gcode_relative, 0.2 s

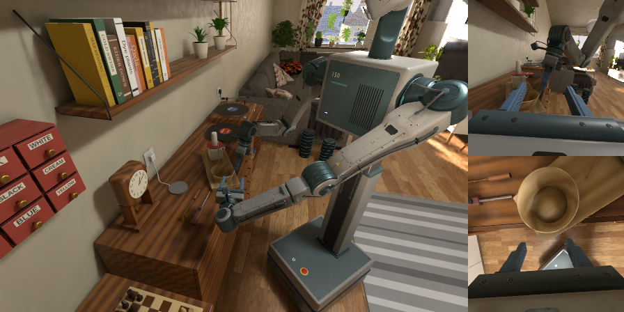R 418 -354 129, 26 -3 -96, -69 -70 -17, 70. L 546 -181 201, -60 -79 8, -80 60 -2, 70. Camera 915 469 817, -42 -72 -55, -86 50 -1

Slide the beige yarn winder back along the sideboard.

T1 G91 G1 X0.6 Y8.4 Z-3.6 A0.6 B-0.5 C-2.0 S70.4
